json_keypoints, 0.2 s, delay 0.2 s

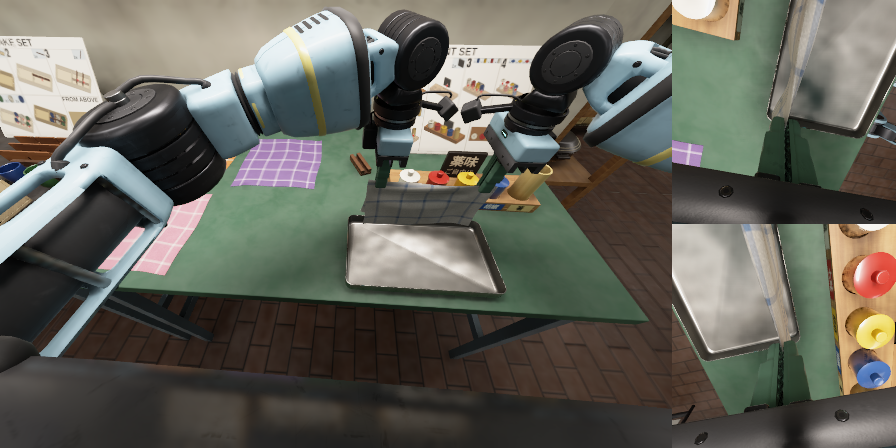R 553 -263 159, 0 -1 -100, 100 1 0, 2. L 551 -60 161, 0 1 -100, -100 -1 0, 2. Base. Head 4 52. Camera 204 5 457, 61 4 -79, 7 -100 0
{"right": {"points": [552.2, -261.7, 279.3, 541.5, -263.3, 159.3, 563.8, -263.1, 159.4]}, "left": {"points": [551.3, -60.7, 280.9, 539.8, -60.2, 160.9, 562.0, -60.0, 160.9]}, "base": [0.0, 0.0, 0.000], "head": [0.069, 0.909]}

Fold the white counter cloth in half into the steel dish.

{"right": {"points": [544.2, -262.1, 255.4, 533.7, -263.7, 135.3, 556.8, -263.5, 135.5]}, "left": {"points": [542.3, -61.2, 256.0, 531.5, -60.5, 136.0, 554.5, -60.3, 136.1]}, "base": [0.2, -0.1, 0.000]}
